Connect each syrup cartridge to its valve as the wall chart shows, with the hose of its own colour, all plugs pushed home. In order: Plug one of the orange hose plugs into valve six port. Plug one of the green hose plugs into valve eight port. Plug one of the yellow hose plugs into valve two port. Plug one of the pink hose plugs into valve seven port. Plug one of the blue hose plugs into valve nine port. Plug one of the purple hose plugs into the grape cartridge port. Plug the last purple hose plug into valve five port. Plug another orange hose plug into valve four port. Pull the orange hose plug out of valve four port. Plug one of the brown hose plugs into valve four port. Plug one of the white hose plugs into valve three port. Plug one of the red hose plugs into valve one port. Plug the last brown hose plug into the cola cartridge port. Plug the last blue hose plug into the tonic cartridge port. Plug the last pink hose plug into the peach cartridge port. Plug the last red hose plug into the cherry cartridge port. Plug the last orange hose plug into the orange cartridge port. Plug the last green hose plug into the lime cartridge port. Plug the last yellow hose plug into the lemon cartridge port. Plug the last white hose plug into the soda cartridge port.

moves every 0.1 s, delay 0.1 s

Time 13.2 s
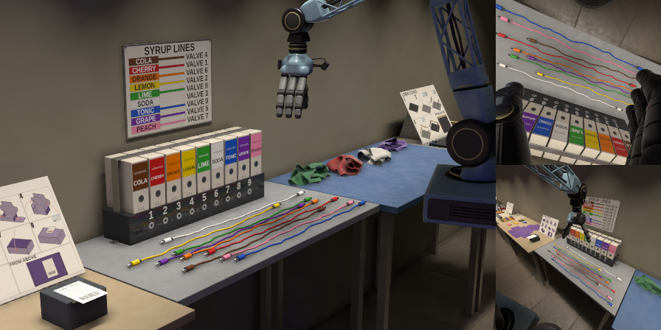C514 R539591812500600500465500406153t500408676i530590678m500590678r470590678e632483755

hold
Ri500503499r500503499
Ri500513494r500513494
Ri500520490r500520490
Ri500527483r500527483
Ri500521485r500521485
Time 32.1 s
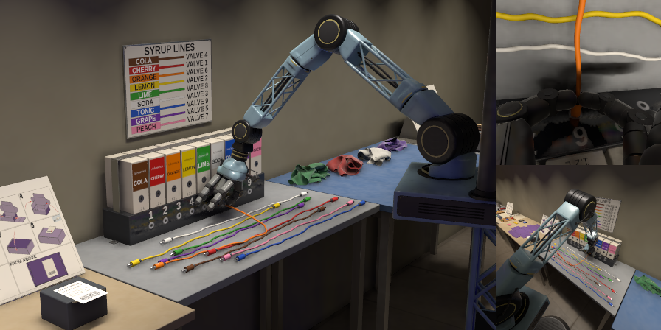C514 R477685845470595497442479421002t500485659i530619662m500510660r470614666e570534816

Ri500504496m500510500
Rt500494500i500503497m500506501r500505496
Rt500495500m500502500r500504496
R502494500t500495500
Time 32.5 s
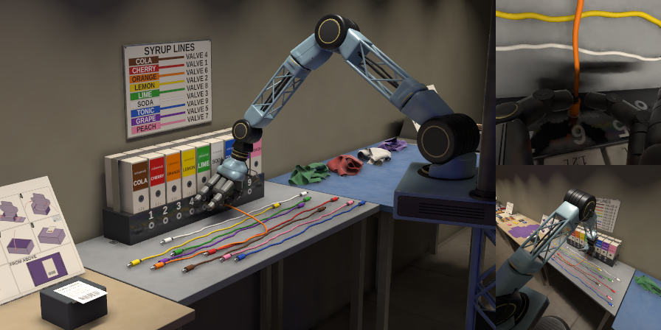C514 R477684845469595497443479421015t500480657i530619662m500519660r470623659e570534816

R508482494t500498500i500503497
R519474490500502500500t500501500i500506494
R534474489500507499500
R543483497500513498500
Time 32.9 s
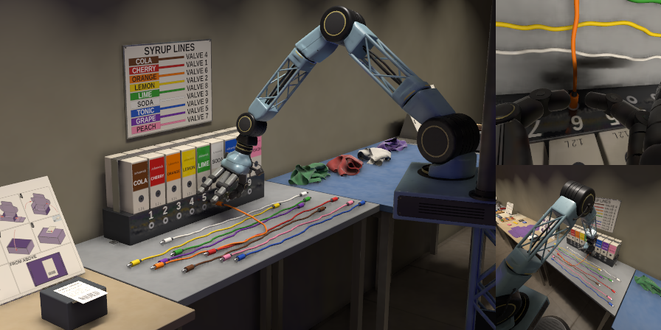C514 R482677842469595498441479422018t500478657i530618663m500519660r470624657e574528813

R542493511500519498500
R539501523500523497500
R537504527500524497500
R537503526499524497500
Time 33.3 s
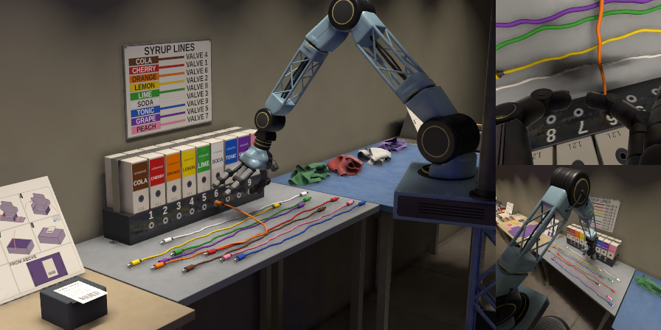C514 R500674848472596507420481443017t500479657i530619662m500519660r470625657e580517806

R538502526500524497500
R540504526500524497500
R540504524499524497500
R540503524499525497500
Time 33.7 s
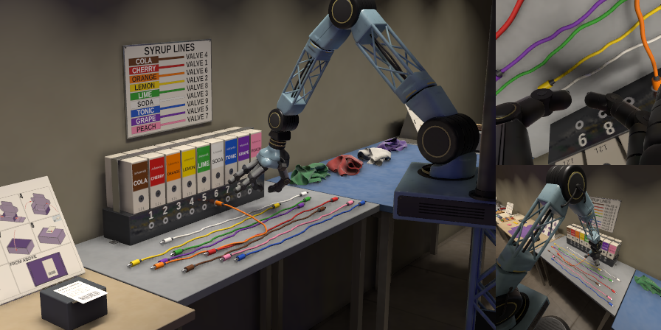C514 R517676859479597514405483474017t500479657i530619662m500519660r470625657e580515803

R539503525499524497500
R536503526499524497500
R535503529499524497500e487506496
R533503530499524497500
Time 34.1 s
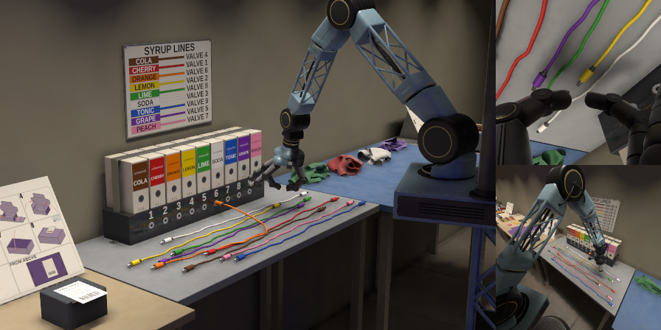C514 R533677870488598518402486511017t500479657i530619662m500519660r470625657e578515802

R531504530499524498500
R531504532498524498500
R531503533498524498500
R528503528498522498500
